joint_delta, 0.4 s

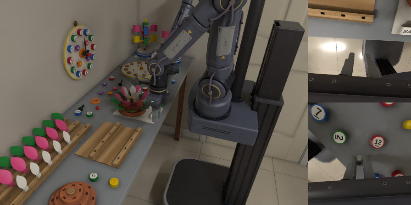R joints -2 34 6 131 -57 28 2, 331 -162 43, 1 1 -100, 85 -53 1, 13. L joints -11 3 -30 138 -30 37 3, 262 298 121, 0 0 -100, -4 -100 0, 23. Torso joints 526. Base. Camera 52 1056 680, 24 -81 -53, -95 -31 4

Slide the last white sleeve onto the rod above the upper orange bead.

R585333612475696658287487 B500500500
